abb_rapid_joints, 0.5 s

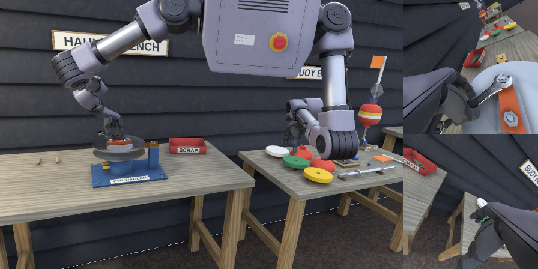R joints -27 6 129 3 -65 4, 330 -290 182, 0 0 -100, 100 0 0, 96, tips 15 -12 123, 26 105 124, 5 106 125, -16 106 122, -40 102 103. L joints -16 59 89 95 -49 -54, 376 502 159, -2 -10 -99, -80 60 -5, 25, tips 15 -26 125, 22 -67 125, 5 -67 125, -11 -40 66, -27 -38 60. Torso joints 618. Base. Camera -828 153 580, 95 -4 -31, -1 -100 8
T_ROB_R: MoveAbsJ [-26.6,6.4,128.6,3.2,-65.0,4.4], vmax, fine, tool0;
T_ROB_R: g_MoveTo 96.0;
T_ROB_R: Set_thumb [15.0,-12.1,123.1];
T_ROB_R: Set_index [25.9,105.4,124.4];
T_ROB_R: Set_middle [5.0,106.3,125.3];
T_ROB_R: Set_ring [-16.1,106.2,121.7];
T_ROB_R: Set_little [-39.7,102.0,103.2];
T_ROB_L: MoveAbsJ [-15.5,59.0,89.5,95.3,-49.0,-53.5], vmax, fine, tool0;
T_ROB_L: g_MoveTo 25.4;
T_ROB_L: Set_thumb [15.2,-26.2,124.5];
T_ROB_L: Set_index [22.2,-66.7,125.3];
T_ROB_L: Set_middle [5.0,-66.5,125.1];
T_ROB_L: Set_ring [-11.3,-40.4,65.6];
T_ROB_L: Set_little [-27.1,-37.7,59.5];
Set_torso [617.8];
Set_base [0.0,0.0,0.0];

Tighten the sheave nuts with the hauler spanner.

T_ROB_R: Set_thumb [15.0,-12.0,123.1];
T_ROB_L: MoveAbsJ [-16.7,59.8,89.8,95.9,-47.3,-52.7], vmax, fine, tool0;
T_ROB_L: g_MoveTo 25.1;
T_ROB_L: Set_thumb [15.2,-26.2,124.7];
T_ROB_L: Set_index [21.8,-66.6,125.5];
T_ROB_L: Set_middle [5.0,-66.2,125.1];
T_ROB_L: Set_ring [-11.6,-40.4,64.8];
T_ROB_L: Set_little [-27.1,-37.7,59.6];
Set_base [0.1,-0.1,0.0];
